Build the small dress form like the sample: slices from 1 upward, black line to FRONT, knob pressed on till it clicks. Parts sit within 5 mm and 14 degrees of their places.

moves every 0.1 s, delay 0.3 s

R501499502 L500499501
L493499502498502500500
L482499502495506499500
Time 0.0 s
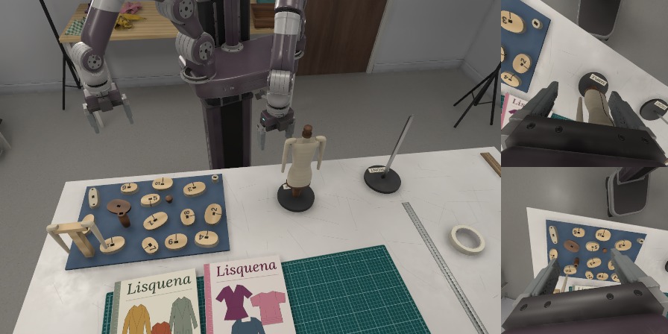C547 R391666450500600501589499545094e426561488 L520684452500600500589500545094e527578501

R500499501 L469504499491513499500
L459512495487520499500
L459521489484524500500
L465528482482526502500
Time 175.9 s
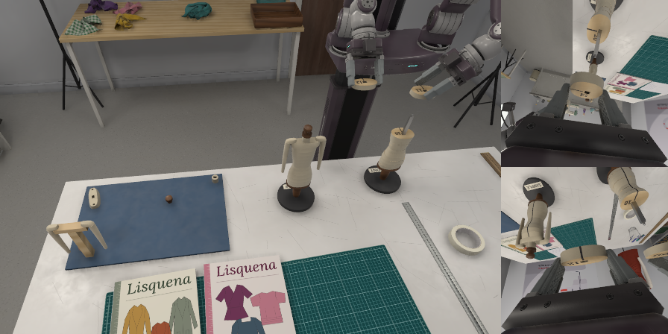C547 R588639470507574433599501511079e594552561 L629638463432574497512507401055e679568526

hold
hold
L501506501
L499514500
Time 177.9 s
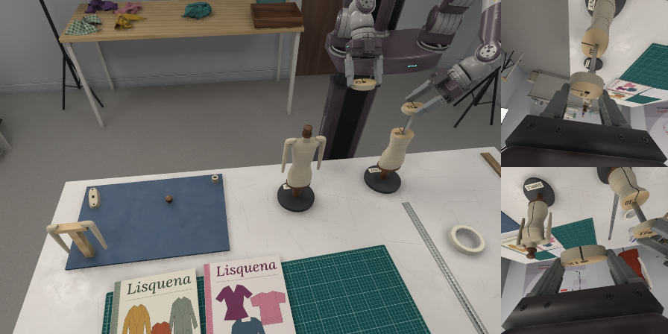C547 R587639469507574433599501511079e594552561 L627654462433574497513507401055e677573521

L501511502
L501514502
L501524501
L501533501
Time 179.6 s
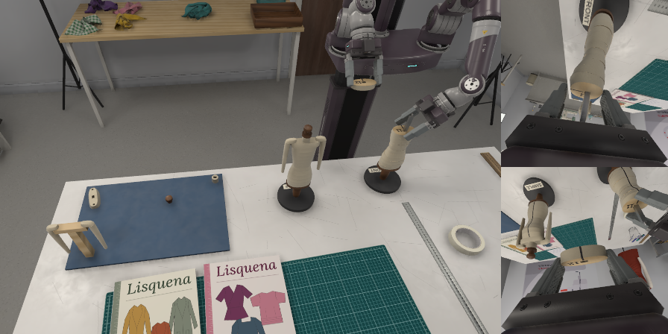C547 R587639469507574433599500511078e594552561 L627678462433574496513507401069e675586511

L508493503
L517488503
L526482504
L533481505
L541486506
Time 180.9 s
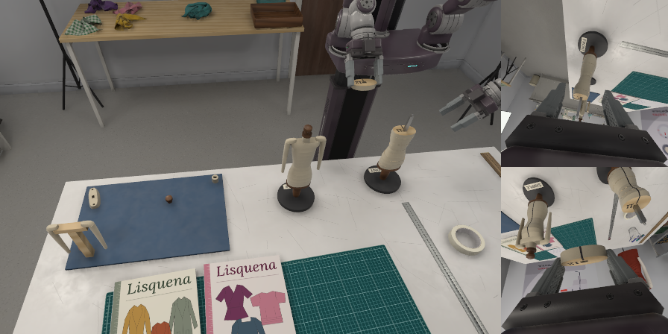C547 R587639469507574433599500512078e594552561 L667670467433574497512507401069e696579516

L504500502500500499500
L500499501
hold
L500499501
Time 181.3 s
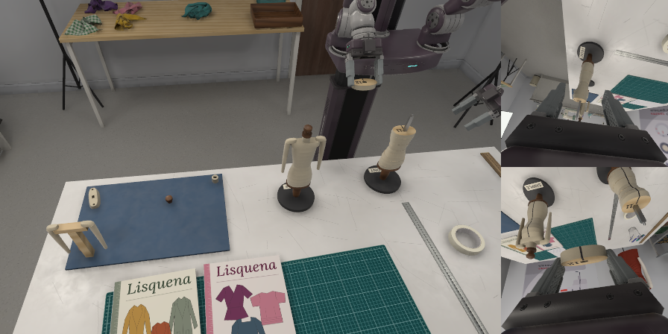C547 R587639469507574433599501511078e594552561 L677671468433574496512506401069e703579517

hold
B500495500
B501483500
B502469501
B503463501
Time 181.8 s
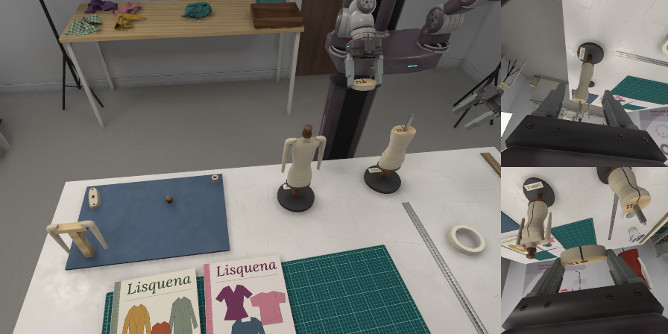C547 R587639469507574433599500511078e594552561 L677671468433574497512507401069e703579517

B503468500
B502482500
hold
hold
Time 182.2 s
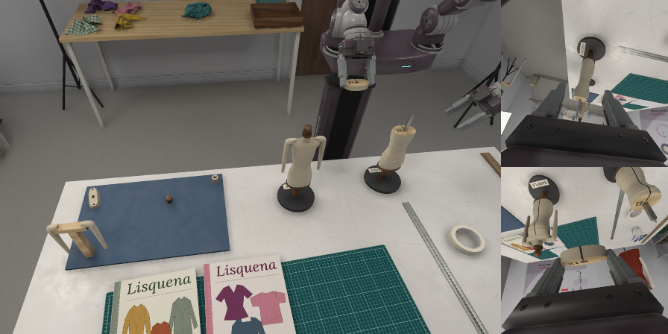C547 R578639468507574433599501512078e584552559 L667671466433574496513507401069e693579515

hold
hold
hold
hold
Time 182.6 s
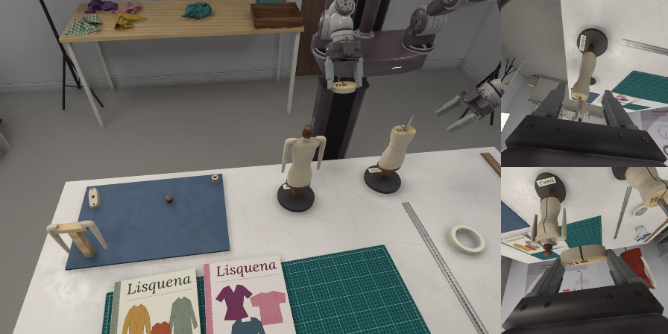C547 R573639466508574433599500512078e579552558 L662671465433574496513507401069e689579514

hold
hold
hold
hold
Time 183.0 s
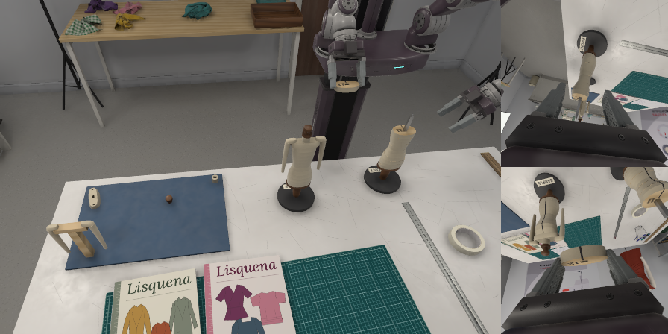C547 R572639466508574433599500512078e579552558 L662671465433574497513507401069e689579514

R511502500501499498500
R523505499502498496500
R540508497503497494500
R554510496504495494500
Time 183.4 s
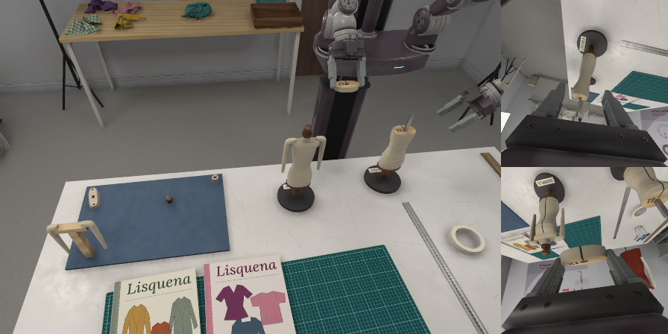C547 R573639466507574433599501512078e579552558 L663671465433574496513507401069e689579514

R563510496503494495500
R566508495502494496500
R567506495500495498500
R566507495499497500500
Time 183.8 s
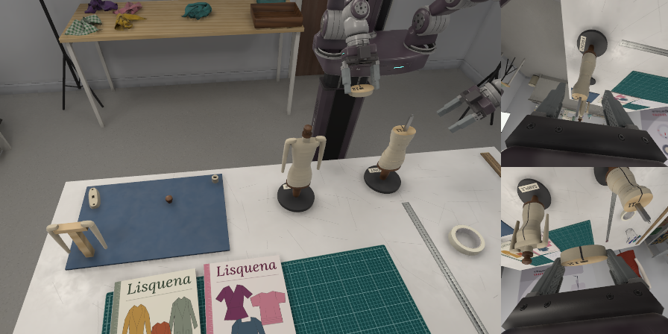C547 R588642465514576437599494515078e580552553 L662671465433574496513507401069e689579514

R561509495497500502500
R554512495496503503500
R537514497496505504500e525517485
R519514499496506504500e521512487
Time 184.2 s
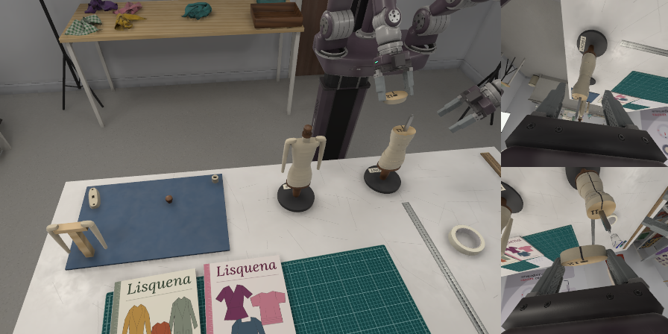C547 R615646462519577439598492521078e586555545 L662671465433574496513507401069e689579515

R507510499497505503500e513507491
R501505500499502501500e505504495
Re501501498
hold
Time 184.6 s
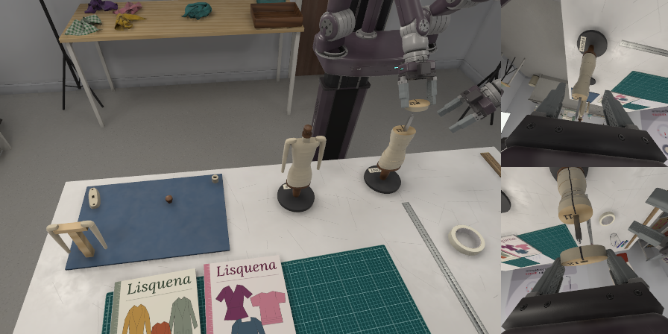C547 R631653460510575434599499514078e595561539 L663671465433574496513507401069e689579515

hold
hold
hold
hold
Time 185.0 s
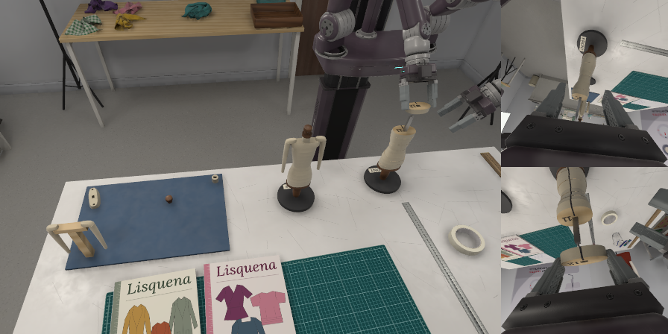C547 R631654460508574433599500513078e597562538 L662671465433574496513507401069e689579515

R498499501 L498499501
R498500501
hold
R499499501
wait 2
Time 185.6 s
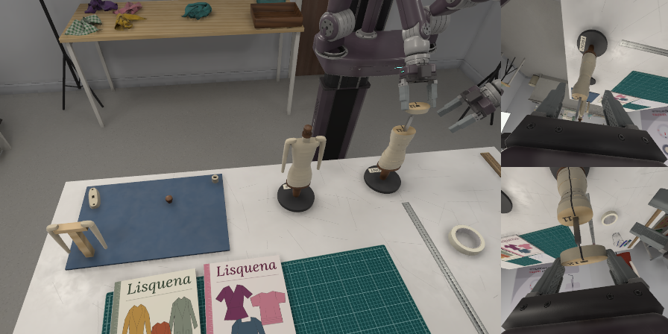C547 R631654460508574434599500513078e597562538 L662671465433574496513507401069e689579514

R496501500
R494504499
R495507500
R497509501500501500500 L499499500
R499509501
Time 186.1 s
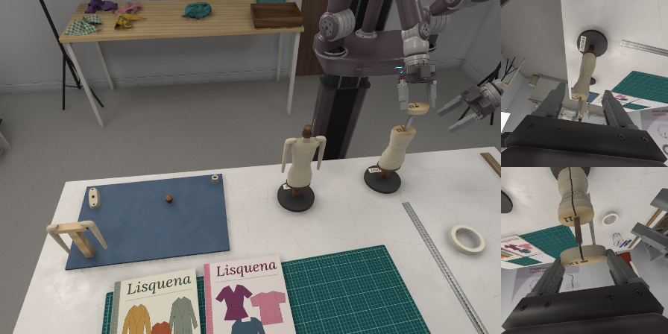C547 R630655460508574434599500513078e597562538 L662671465433574496513507401069e689579514

R500511501
R500516501
R499522501
R499529501
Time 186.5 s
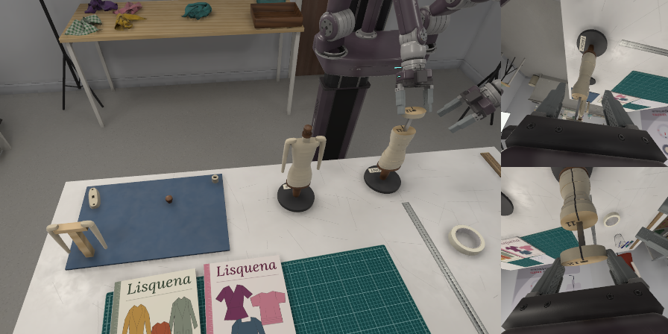C547 R630659459508574434599500512078e597565537 L662671465433574496513507401069e689579514

R499533502
R499527502
R499516502
R499507501
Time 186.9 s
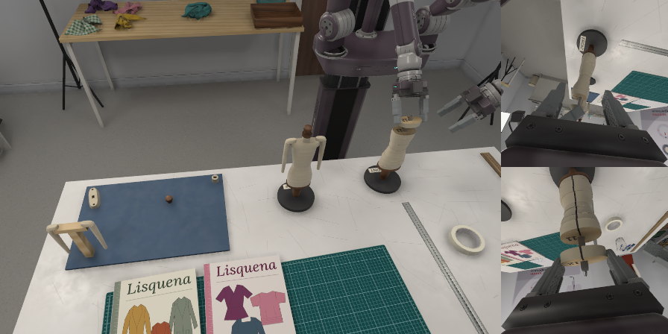C547 R630669459507574434599501512078e599571534 L662671465433574496513507401069e689579514

hold
hold
hold
R500500501501500500514 L505502490500495499500
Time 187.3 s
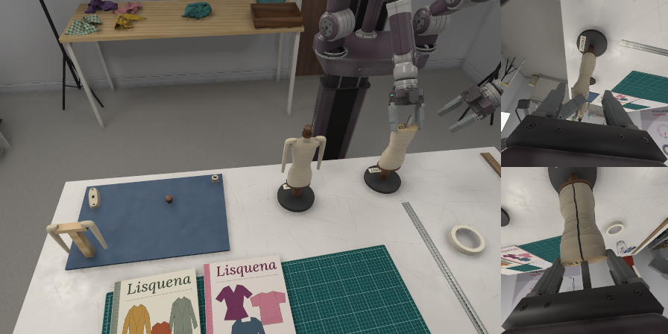C547 R630676459508574433599500512078e600577532 L662671465433574496513507401069e689579514

L511505478500489499500
R500500501500500500500 L518508461500481498500
R499497502 L524511449499475497500
R499489506 L529513442499471496500
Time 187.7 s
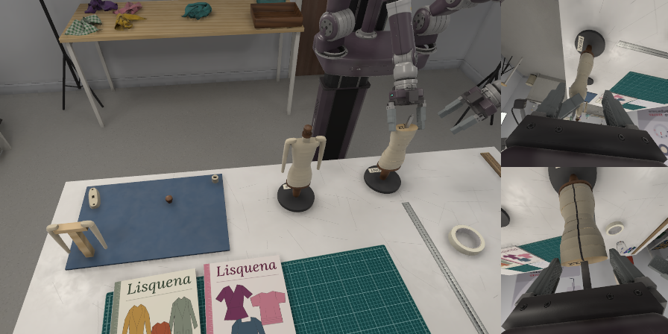C547 R630676460508575434599500512092e600577532 L663671462434575494517507402069e689580514

R498480511 L531514439498469497500
R499475516499500502500 L531513441497469497500
R500476521499501505500 L530511445497472497500
R502488530500503511500 L523508458497478498500
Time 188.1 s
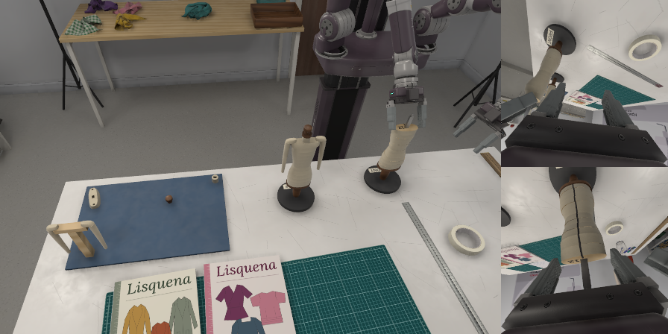C547 R630673461508575434599500512092e600576533 L674677441443577472550506414069e692586509

R504504539503503518500 L516506472497484498500
R504521542512499519500 L508503486498491499500
R502532539521494515500 L503500495
R500536530525489507500
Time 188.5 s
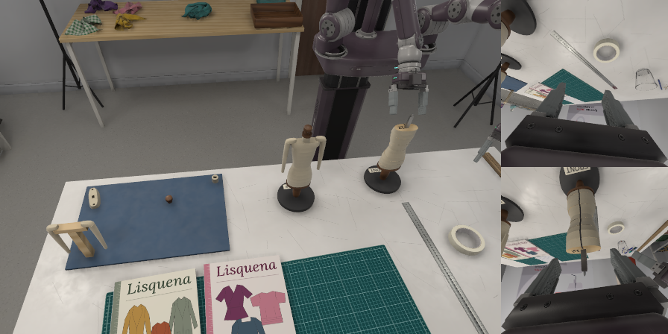C547 R630666471498574433599511510092e600568539 L685681421458577452577502436069e693596503

R498535520525485499500
R495534513522481491500
R493533511518479487500
R492531511512478485500
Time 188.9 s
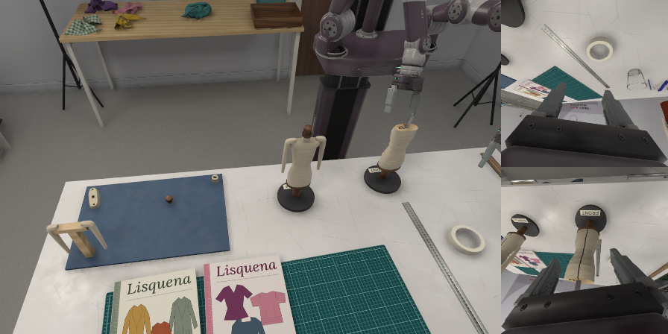C547 R631679484490589455594523525092e609568536 L687682418461577449580501440069e693598502

R491532512507478484500
R490534514502478484500
R490536515498479485500e472543501 Le500500499
R490537516493479486500e476544500 Le500499499
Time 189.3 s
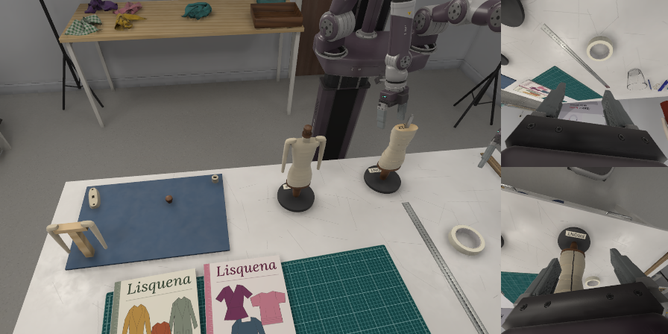C547 R629693488517596477584498555092e605572525 L686682418461577449580501440069e693598502

R490537516490481487500e479543496 Le500499499
R490532516489484489500e483538494 Le500500498
R490525517489488491500e485530491
R489520520488490493500e487527490 Le500501500
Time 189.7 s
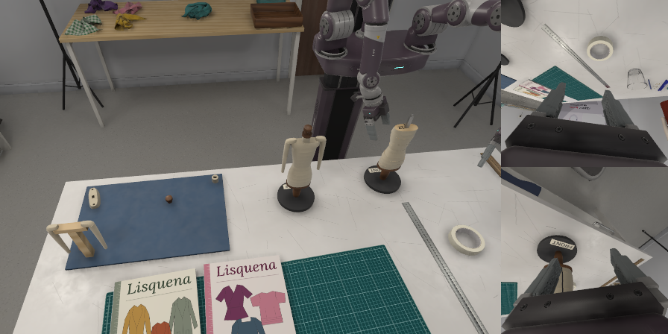C547 R625708494543589483561486578092e594589525 L686682418461577449580500440069e693597502

R489517524487491494500e486526485
R491511521488493495500e488521486
R493507516491496497500e491516490
R497503509 L499499501
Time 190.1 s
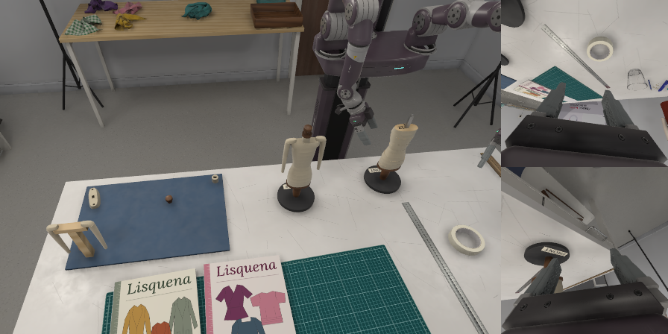C547 R621718502557579478545492589092e587602522 L686682418461577449580500440069e693597502

R499501504
hold
hold
hold
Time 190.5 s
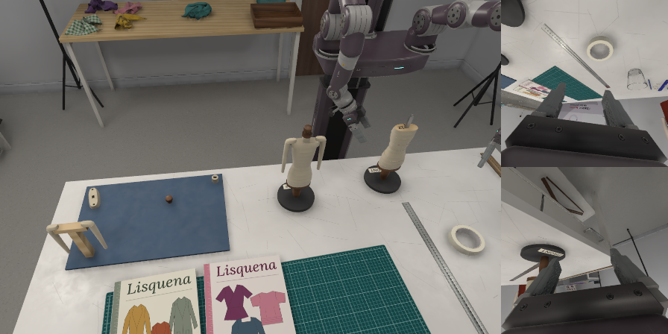C547 R619721507562574473540500592092e583609518 L686682418461577449580500440069e693597502

B501497498
B504493496
B507488493
B510482489
B512477486
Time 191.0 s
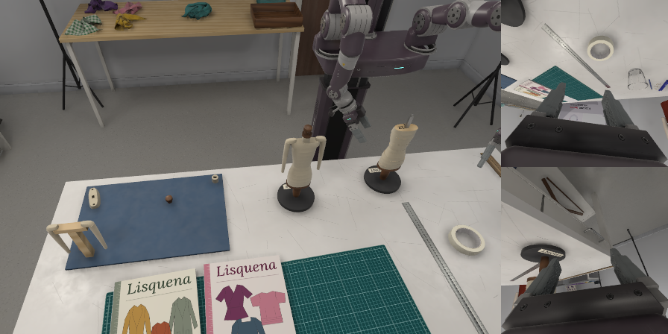C547 R619721507561574473540500592092e583609518 L685682418461577449580501439069e693597502

B515472483
B517467480
B519463477
B521459475
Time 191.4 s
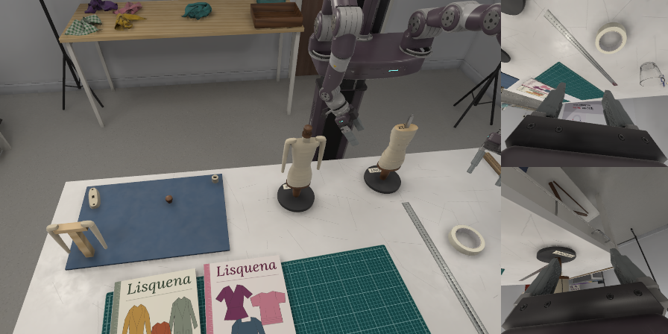C547 R609721502560574471543500590092e575609514 L672682411459577451578501437069e684597495

B524454473
B526450470
B528446468
B529443465
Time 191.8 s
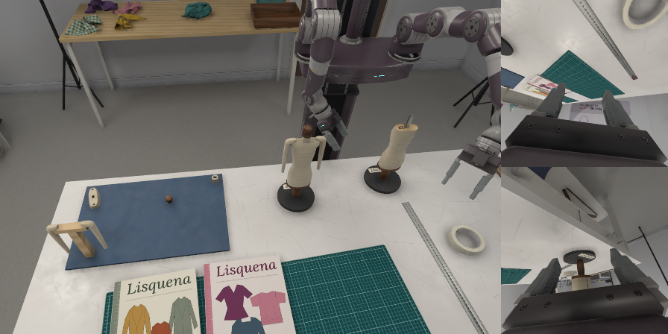C547 R589721493558574467549500587092e557609509 L646682398456577454573500432069e665597482

B530440464
B531439463
B532436461
B533434460
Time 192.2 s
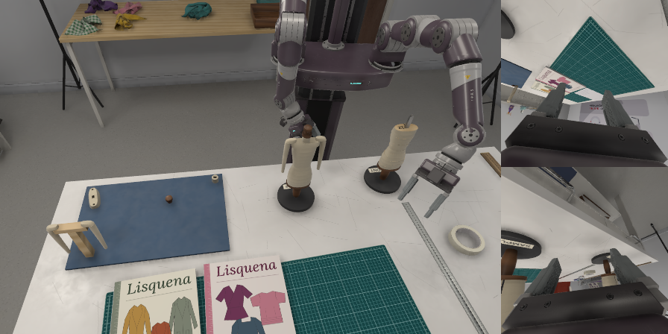C547 R559721483555574462557500582092e530609502 L607682383452577458566501425069e635597466

B534431459
B535431459
B535431458
B535431458
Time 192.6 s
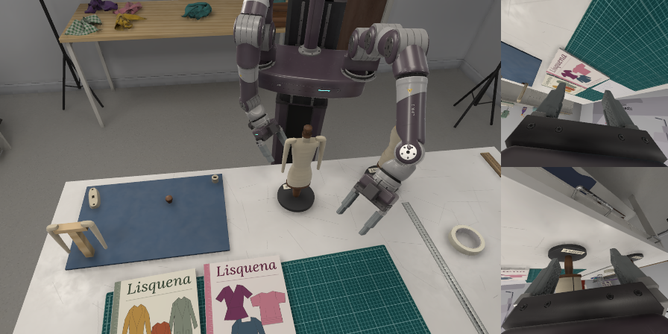C547 R523721475550574456566500575092e497609497 L560682370448577464557501418069e597597449

B535431458
B534431459
B534432459
B533434460
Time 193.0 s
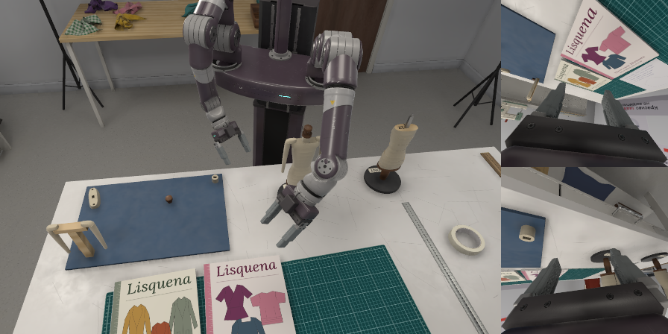C547 R483721471545574450575500566092e460609496 L507682362444577470547500412069e554597437

B532436461
B531438463
B530441465
B529444466
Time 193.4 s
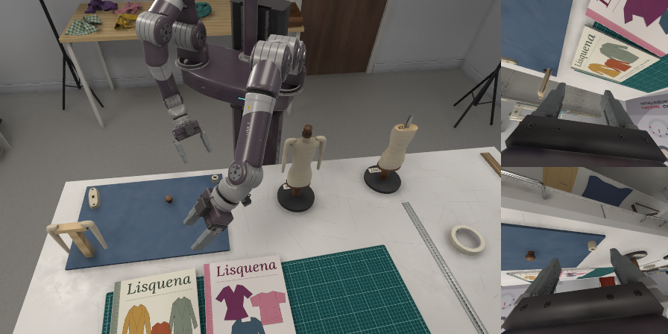C547 R445721472539574445582499557092e424609499 L455682361441577477536500407069e511597429

B527448468
B525451470
B523455473
B521459476
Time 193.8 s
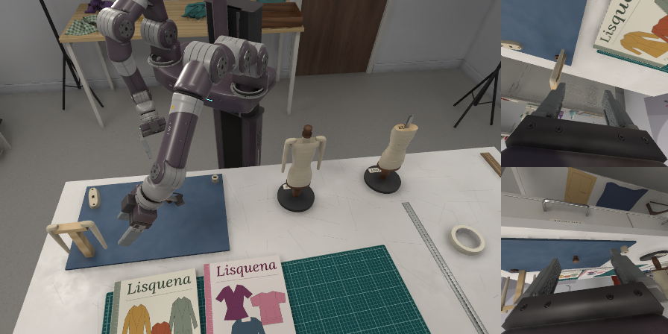C547 R412721476533574442587500549092e394609505 L411682365439577483527500404069e472597427

B519464478
B517468481
B514473483
B512478487
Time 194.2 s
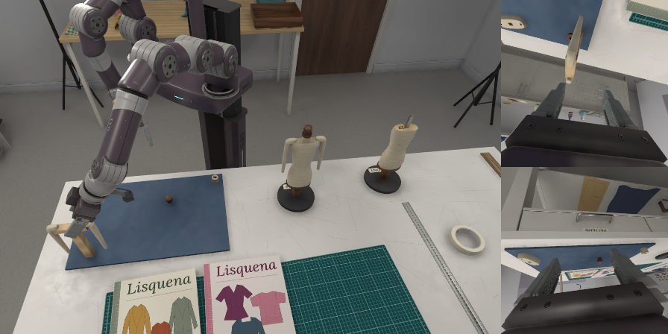C547 R387721481528574439591499542092e370609513 L378682371438577488519500402069e442597428

B509484490
B506489493
B503494496
hold
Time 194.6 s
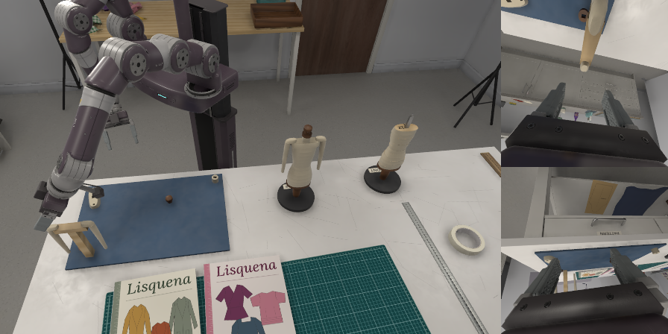C547 R373721485526574438593499538092e356609518 L358682375437577491515500401069e424597430

hold
hold
hold
hold
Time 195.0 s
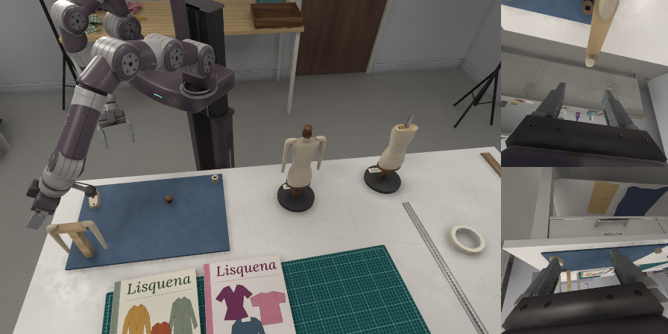C547 R370721486525574438593500537092e353609519 L355682377437577491514500401069e419597431

hold
hold
hold
R496500489500500500464e496501489 L504506501500500500467
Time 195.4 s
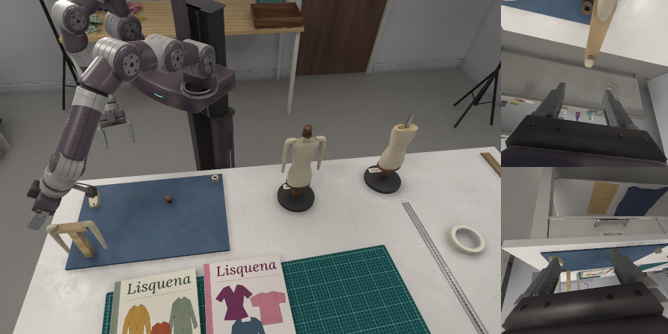C547 R370721486525574438593500537092e353609519 L355682376437577491514500401069e419597430

R491502476e492502477 L507513501
R485505459501499499500e493505470 L508517501500499500500e502506497
R481507447 L507516501
R478507440500499500500 L505509501
